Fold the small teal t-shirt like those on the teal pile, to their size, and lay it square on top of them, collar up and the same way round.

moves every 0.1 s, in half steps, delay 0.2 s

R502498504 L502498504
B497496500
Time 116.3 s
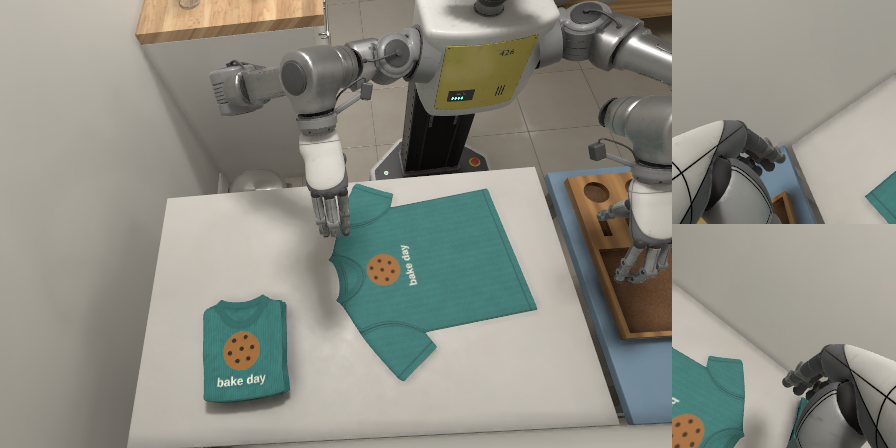C563 R488661342500600500508500400104t509490633i525612635m507613635r489613631e432661417 L613678322500600500492500600104t509510633i525388635m506387635r489387631e688656383

B490485500
B481472500
L492494506 B475463500
B473460499
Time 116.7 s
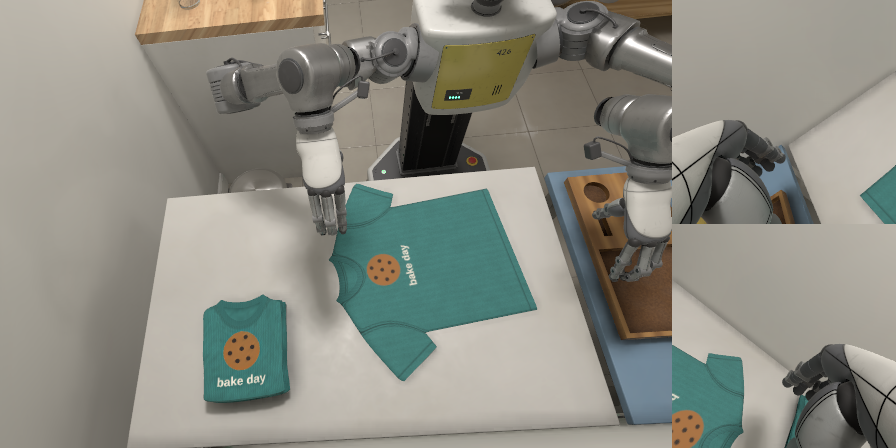C563 R483661345499600501508501400104t509490633i525612635m507613635r489613631e425661421 L608679325500600501492499600104t509510633i525388635m506387635r489387631e682656387

B476464499
B483474500
B491487500
R514496496
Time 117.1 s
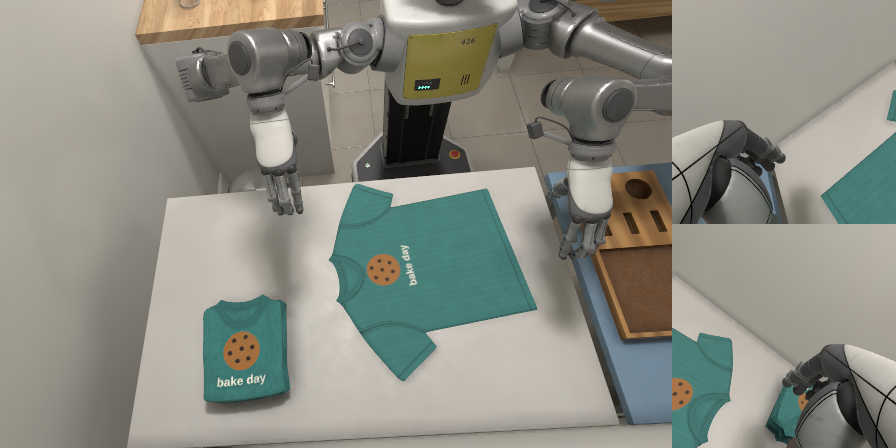C563 R465661355501600500508500400104t509490633i525612635m507613635r489613631e412661429 L590677335501600500492500600104t509510633i525388635m507387635r489387631e668656394

hold
B500499500
B498497500
B497496500
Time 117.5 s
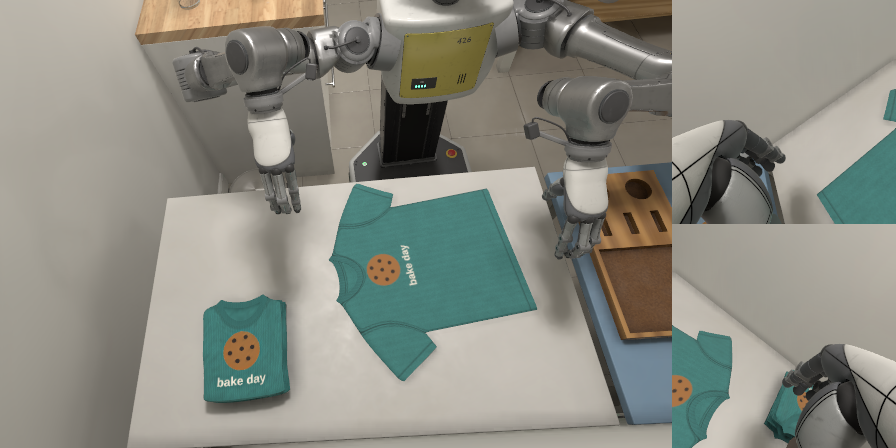C563 R465661355500600500508500400104t509490633i525612635m507613635r489613631e409661430 L590679334500600500492500600104t509510633i525388635m506387635r489387631e665657396

B497496500
B497495500
B497495500
B496494500
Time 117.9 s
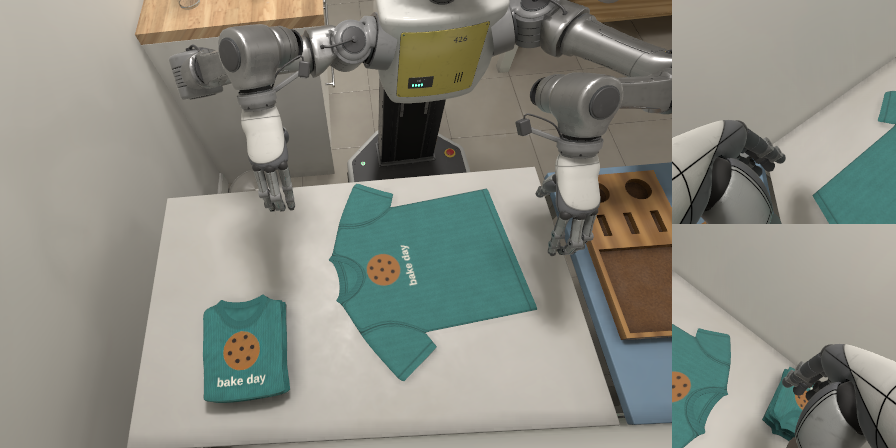C563 R462661357500600500508500400104t509490633i525612635m507613635r489613631e406661432 L587678336500600500492500600104t509510633i525388635m506387635r489387631e662656397

B496494500
B495493500
B495492500
B495492500
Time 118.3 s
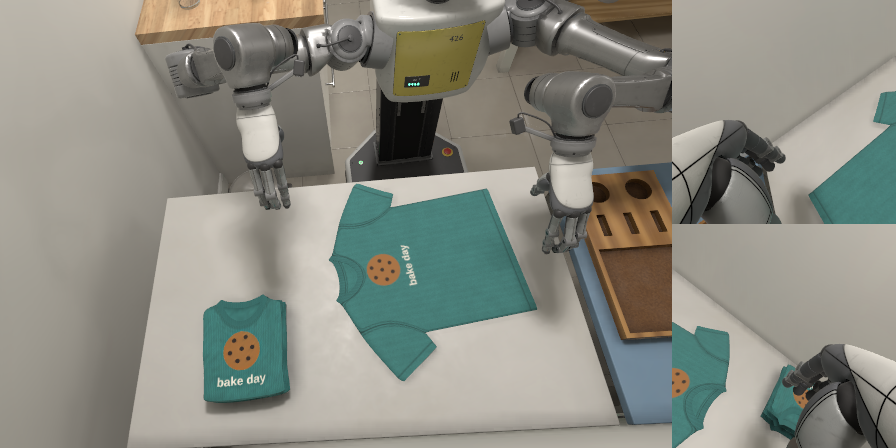C563 R459661358500600500508500400104t509490633i525612635m507613635r489613631e403661433 L584678338500600500492500600104t509510633i525388635m506387635r489387631e660656398

B495492500
B494492500
B494492500
B494491500
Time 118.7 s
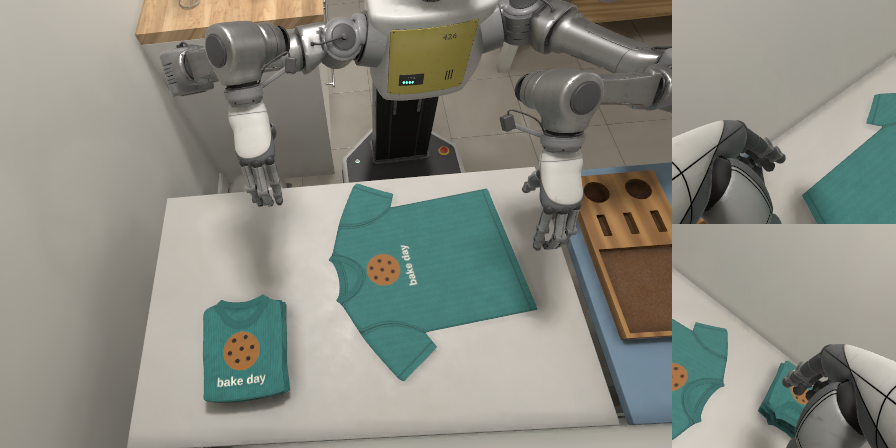C563 R455661360500600500508500400104t509490633i525612635m507613635r489613631e400661435 L580678340500600500492500600104t509510633i525388635m506387635r489387631e656656401

B494491500
B494491500
B494491499
B494491500
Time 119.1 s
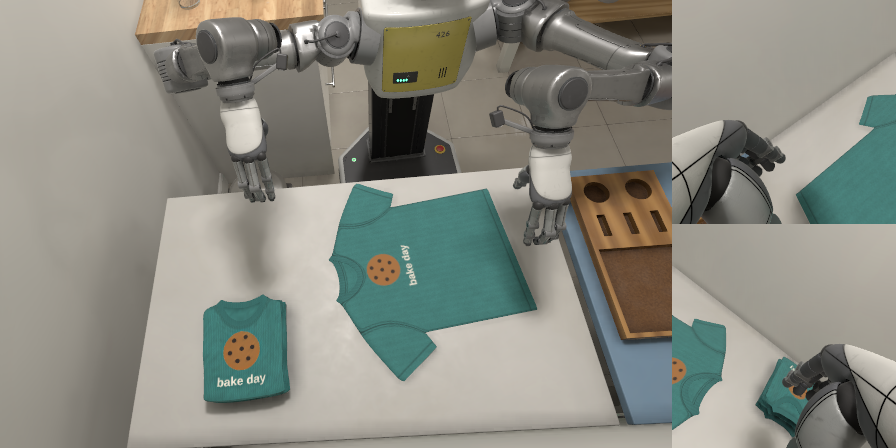C563 R451661363500600500508500400104t509490633i525612635m507613635r489613631e396661438 L576678342500600500492500600104t509510633i525388635m506387635r489387631e652656403

L502498504 B494492500
B495492500
B495492500
B495493500
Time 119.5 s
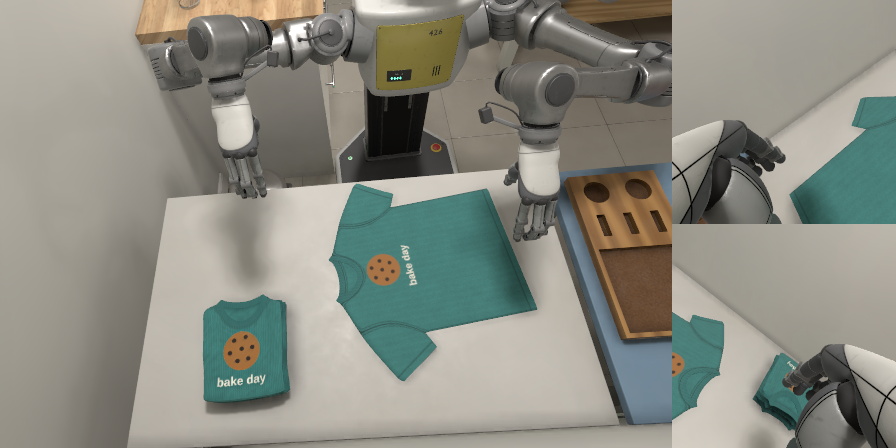C563 R447661365500600500508500400104t509490633i525612635m507613635r489613631e392661440 L572678345500600500492500600104t509510633i525388635m506387635r489387631e648656405

B495493500
B496493500
B496494500
B496495499
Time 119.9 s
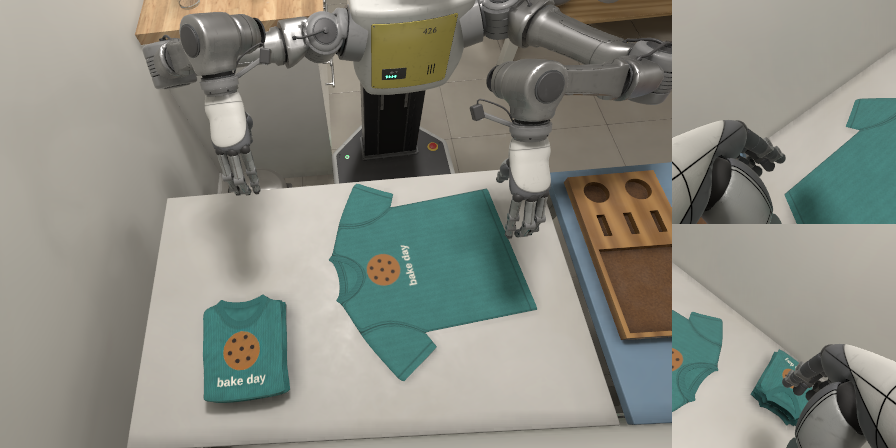C563 R444661367500600500508500400104t509490633i525612635m507613635r489613631e388661442 L569678346500600500492500600104t509510633i525388635m506387635r489387631e645656407

B497495500
B498496500
B498497500
B498497500
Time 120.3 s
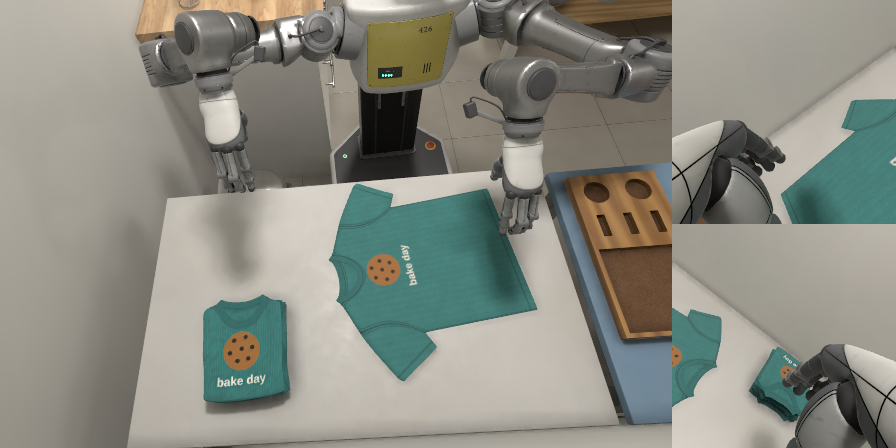C563 R442661368500600500508500400104t509490633i525612635m507613635r489613631e386661443 L566678347500600500492500600104t509510633i525388635m506387635r489387631e642656408

hold
hold
B499500500
hold
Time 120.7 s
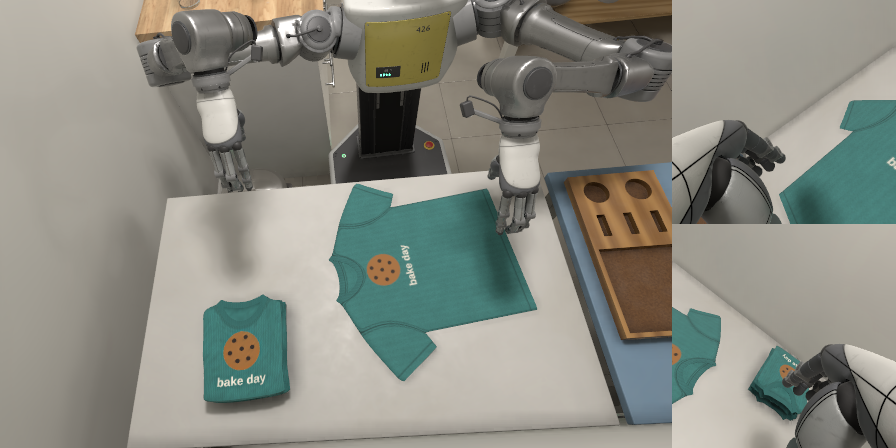C563 R441661369500600500508500400104t509490633i525612635m507613635r489613631e385661443 L565678348500600500492500600104t509510633i525388635m506387635r489387631e641656408

hold
hold
hold
hold
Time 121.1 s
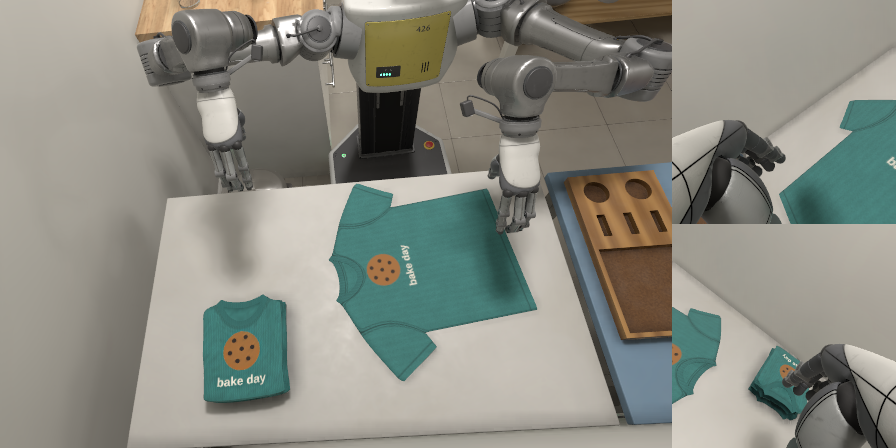C563 R441661369500600500508500400104t509490633i525612635m507613635r489613631e385661444 L566678348500600500492500600104t509510633i525388635m506387635r489387631e641656409

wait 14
R502496504
R502488504e502492495 L502488504e499492498
R501474502e502478495 L502474504e499478498
R503460503e502466495 L502460504e497464499
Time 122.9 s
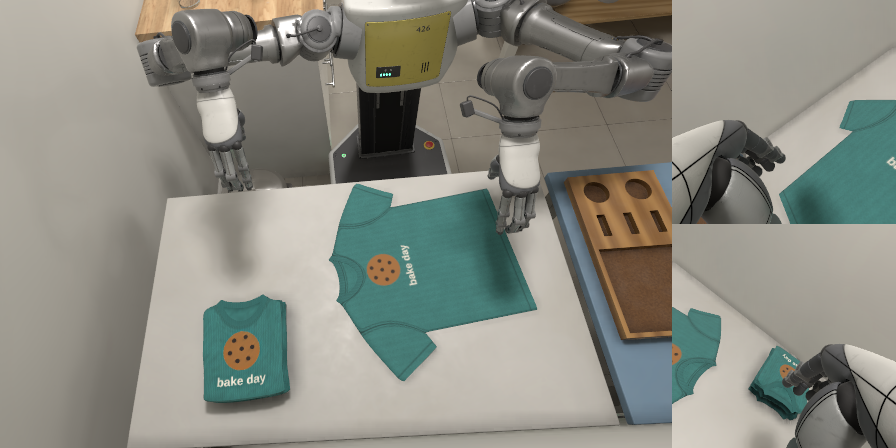C563 R441660369500600500508500400104t509490633i525612635m507613635r489613631e385660444 L566677348500600500492500600104t509510633i525388635m506387635r489387631e641656409

R503450503e504462490 L503450501e496458500
R502452504e504466490 L503452501e497462497
R501456502e503464492 L501456502e497464497
R501462502e502466495 L501462502e499464498
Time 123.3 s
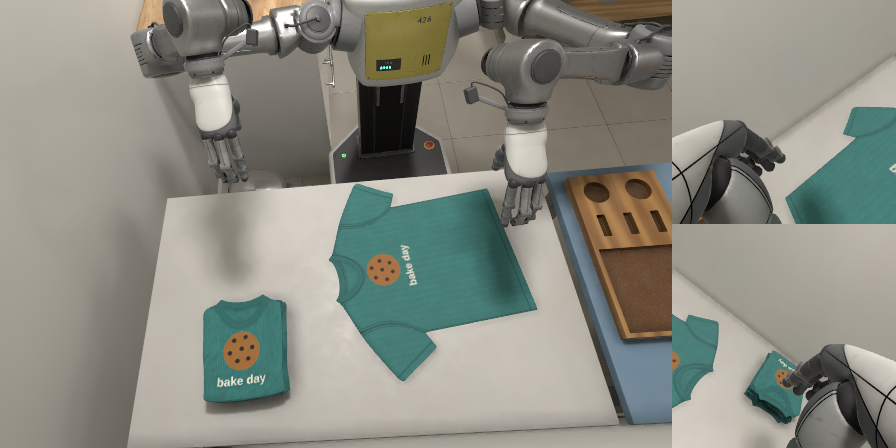C563 R441650369500600500508500400104t509490633i525612635m507613635r489613631e386652443 L566668348500600500492500600104t509510633i525388635m506387635r489387631e641647409

R502462504e502466495 L503462503e499464498
R503462503e500464496 L503462503e499464498
R503456503e502460495 L503456503e499460498
R502456504e502460495 L502456504e499460498
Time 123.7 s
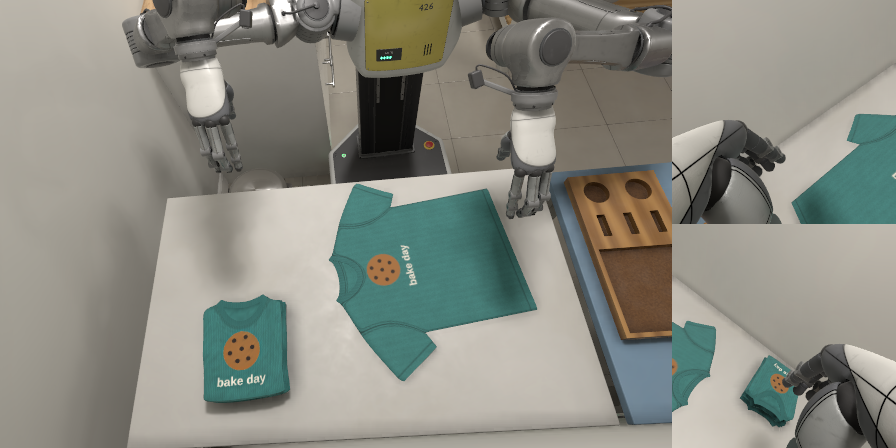C563 R441642369500600500508500400104t509490633i525612635m507613635r489613631e386643443 L566659348500600500492500600104t509510633i525388635m506387635r489387631e641638409

R502456504e500460496 L502458504e499460498
R502460504e501460497 L501462502e499462498
R503468503e498464501 L503470501e499468498
R503482503e499480498 L503482503e499482498
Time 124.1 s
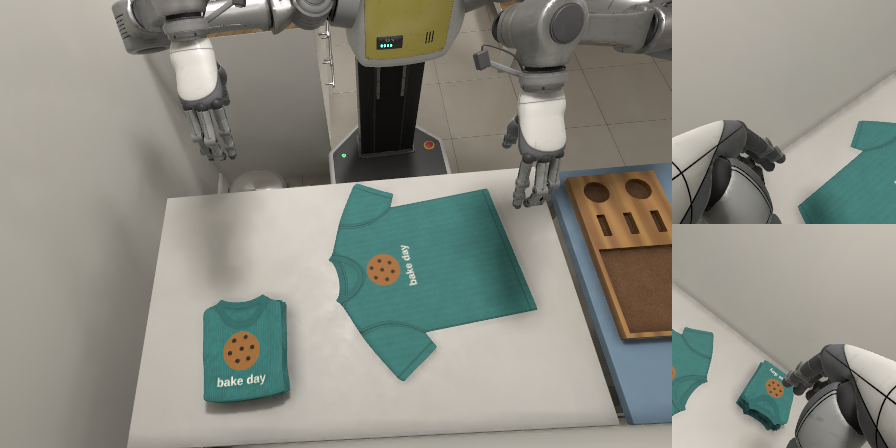C563 R441633369500600500508500400104t509490633i525612635m507613635r489613631e386634443 L566650348500600500492500600104t509510633i525388635m506387635r489387631e641629409

hold
R501498502
L501498502
hold
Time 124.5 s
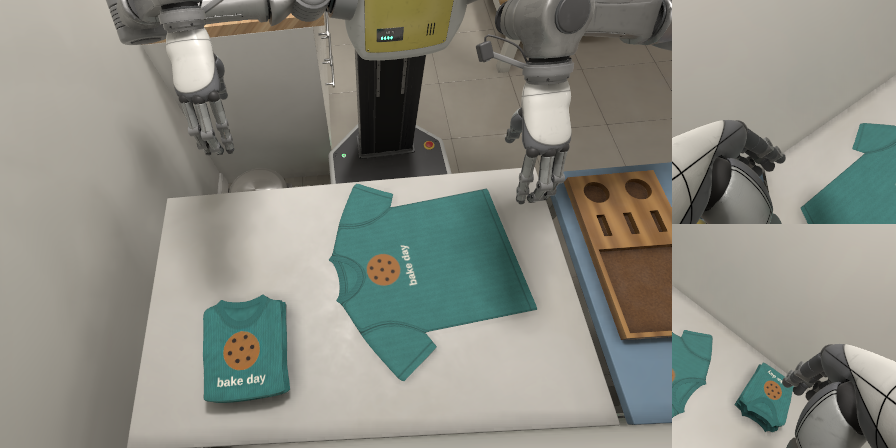C563 R441631369500600500508500400104t509490633i525612635m507613635r489613631e385631444 L566648348500600500492500600104t509510633i525388635m506387635r489387631e641626409

hold
E511496
E536488
E567478
E589470
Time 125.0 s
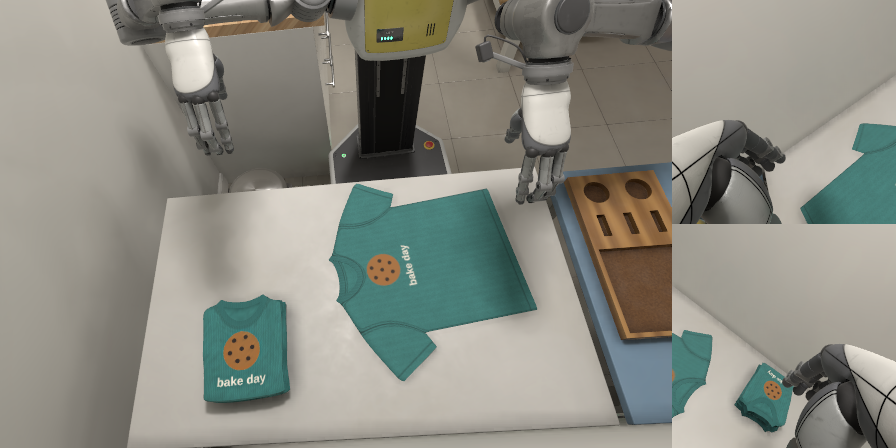C563 R441631369500600500508500400104t509490633i525612635m507613635r489613631e385631444 L566648348500600500492500600104t509510633i525388635m506387635r489387631e641626409

E593469
E573476
hold
hold
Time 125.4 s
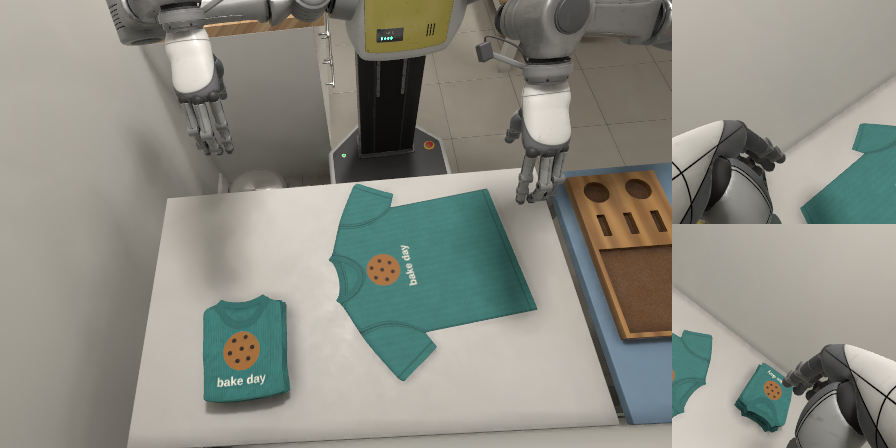C563 R441631369500600500508500400104t509490633i525612635m507613635r489613631e385631444 L566648348500600500492500600104t509510633i525388635m506387635r489387631e641626409

hold
hold
hold
hold
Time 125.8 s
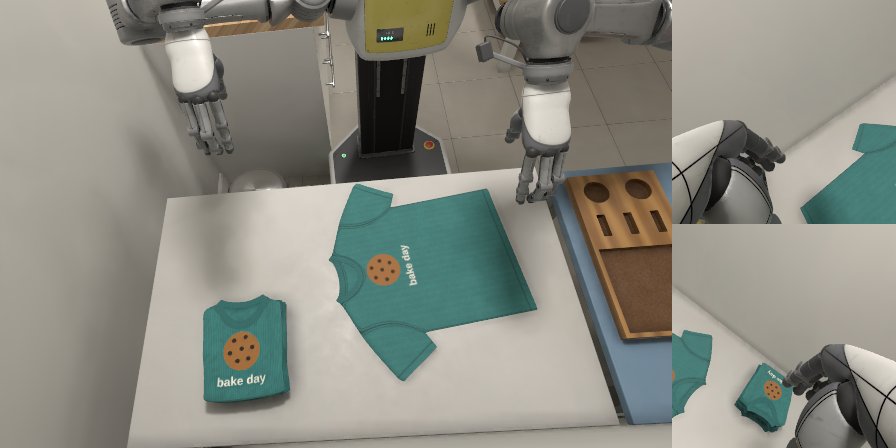C563 R441631369500600500508500400104t509490633i525612635m507613635r489613631e385631444 L566648348500600500492500600104t509510633i525388635m506387635r489387631e641626409

hold
R508504501t500503501i500497501m500497500r500497500 L503504506t500497501i500503501m500503500r500503500
R514510499t501506501i500494501m500493500r500493500 L507510509t501494501i500507501m500507500r500507500
R524518496t501509500i500491500m500491500r500491500 L511516511t501491500i500509500m500509500r500509500
R533528493500498500500t502510500i500490499m500490500r500490500 L513524515500498500500t502490500i500509499m500510500r500510500
R541540489t502509500i500491499m500490500r500490500 L514534521t502491499i500509499m500510500r500510500
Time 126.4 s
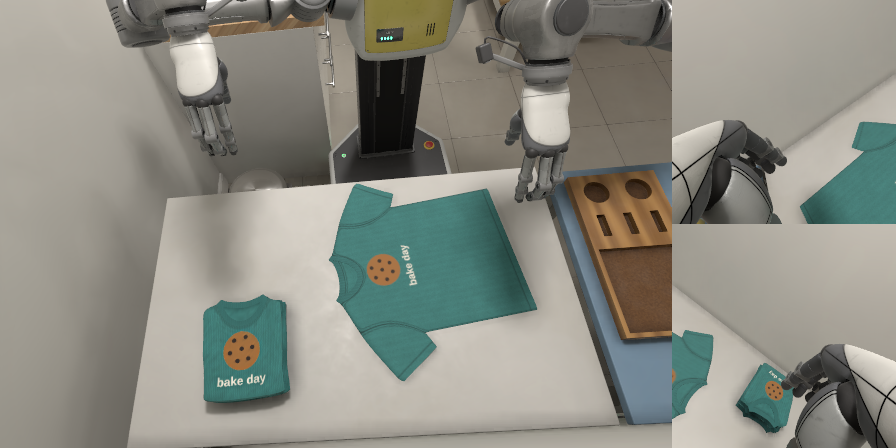C563 R443633368500600500508500400092t510497634i525605636m506606635r489606631e386632442 L567650349500600500492500600092t510503634i525396636m506394635r489394631e643628409

R547548488500498500500t502509500i500491500m500489500r500490500 L516542525500498500500t502491500i500510500m500511500r500510500
R551554486t502510500i500491500m500489500r500490500 L518546526500498500500t502490500i500510500m500511500r500511500
R553558486498498500500t502510500i500490500m500489500r500489500 L518548526500498500500t502490500i500510500m500511500r500511500
R551560486t502510500i500495500m500495500r500495500 L518552526500498500500t502490500i500505500m500505500r500505500
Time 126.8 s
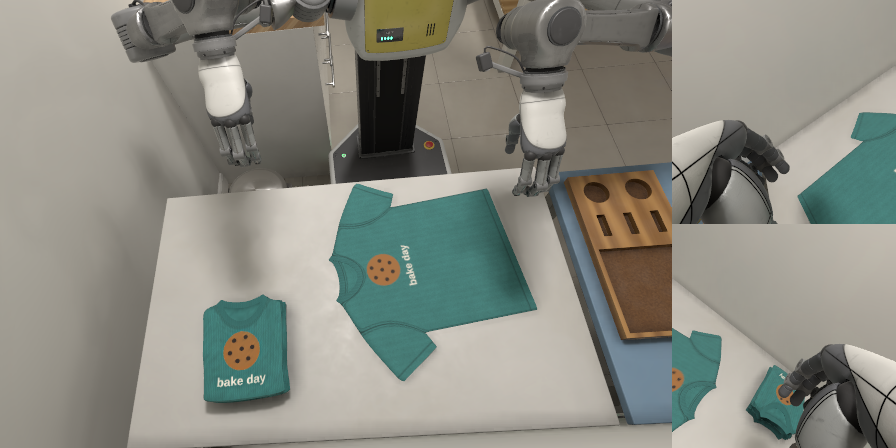C563 R453644364500600501509501400067t512509634i525592635m506592635r489593631e388638435 L570659354500600500490500600067t512491634i525408635m506408635r489407631e648633412

R549560488500498500500t501503500i500495500m500495500r500495500 L516550523500496502500t501497500i500505500m500505500r500505500
R547560488500496500500t500503500i500496500r500497500 L516550523t500497500i500504500
R545562488t500503500m500498500r500497500 L516552521t500497500m500502500
R541564489t501517498i499491499m500495499 L514554521500498500500t501484498i499509499m500505499
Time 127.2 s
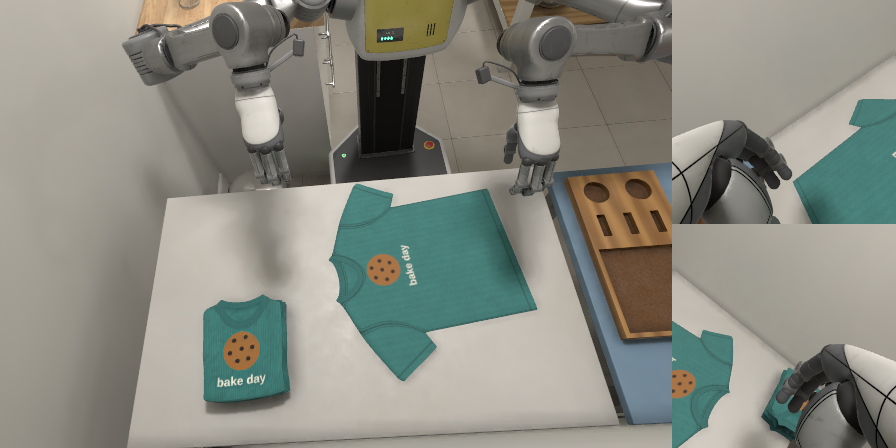C563 R464658361500600500511500401052t513517634i525585635m506584635r489585631e392646428 L573671359500600500488500599051t513483634i525416635m506416635r489415631e653640415

R539564491498498500500t500501500i500499500m500499500 L512554521t500499500i500501500m500501500e515526513
R537564491 L510552519500498500500i500498500
R537566491500498500500 L513552517
R535566491500498500500 L511554515500498500500m500499500
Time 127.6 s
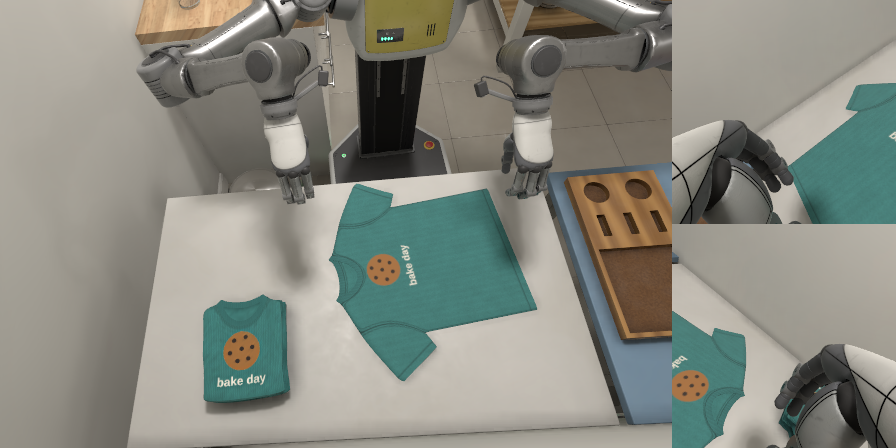C563 R472672358500600500512500401044t514522634i524581635m506582635r489584631e396656422 L576683363500600499487501599044t514478634i524419635m506418635r489416631e657646418

R533566493500498500500 L511554515
R531568494500498500500 L509554515502498500500
R529568494 L507554515
R525570494498498500500 L507556513500498500500
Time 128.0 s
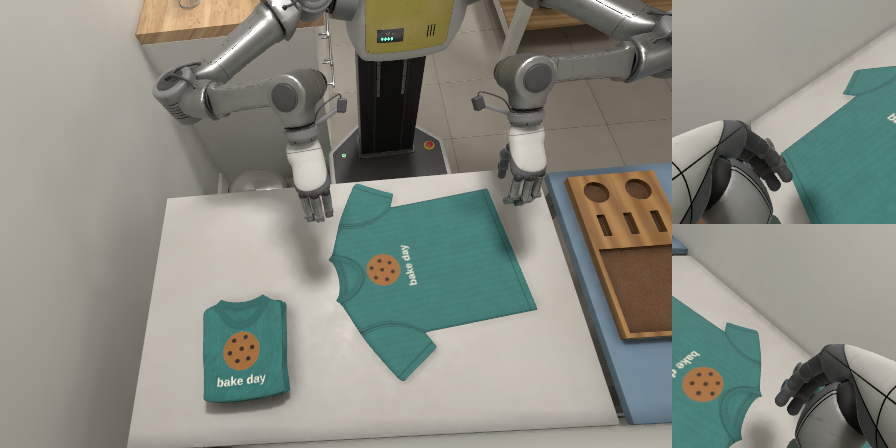C563 R479687356500600500514500401047t513519634i525583635m506583635r489584631e400667419 L578695365500600500486500599047t513481634i524417635m506417635r489416631e659654421

R525570494498496500500 L507556511
R522570496 L505556510500498500500
R520570498 L503556508e501530508
R516572497500498500500 L503556508500498500500
